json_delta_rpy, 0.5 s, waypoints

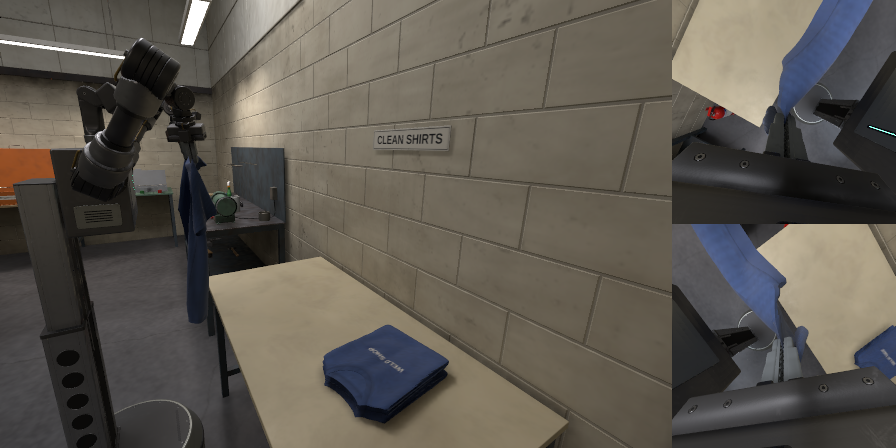R 337 -149 676, 15 27 -95, 93 -37 4, 3. L 344 153 677, 14 -27 -95, -95 -30 -5, 4. Base. Camera 208 -1366 722, 50 83 -24, 86 -51 2

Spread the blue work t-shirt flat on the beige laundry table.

{"right": {"position": {"x": 0.7, "y": 0.0, "z": 0.1}, "rotation": {"roll": -0.2, "pitch": -0.3, "yaw": -0.2}, "grip": 0.05}, "left": {"position": {"x": 0.7, "y": 0.5, "z": -1.2}, "rotation": {"roll": 0.0, "pitch": -0.2, "yaw": 0.2}, "grip": 0.05}, "base": {"forward": -0.9, "left": 0.0, "turn_left": 0.0}}
